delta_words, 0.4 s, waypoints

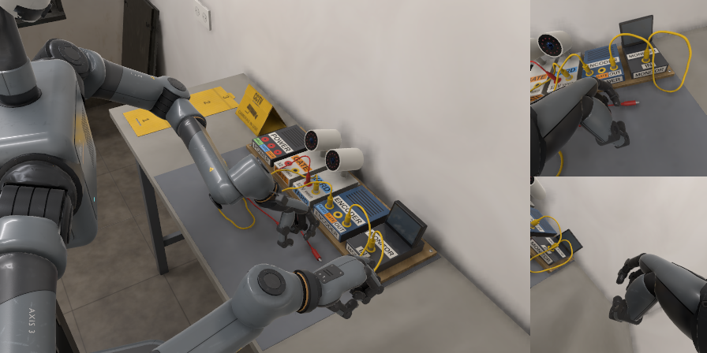R 181 718 515, 59 81 2, 67 -50 55, 13, tips 17 26 108, 26 66 109, 6 44 75, -13 40 67. L 89 883 787, 11 91 -41, -74 -19 -64, 17, tips 17 -23 108, 26 -69 109, 6 -44 75, -13 -40 67. Base. Camera 927, 1 65 76, 100 -1 0

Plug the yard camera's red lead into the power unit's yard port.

R right 0 tipaway 0 open 1t500500500i500501500m500500500r500500501 L right 20 down 6 tipaway 2 tipright 4 close 3t500497499i500505499m500500500r500500500 B500500500
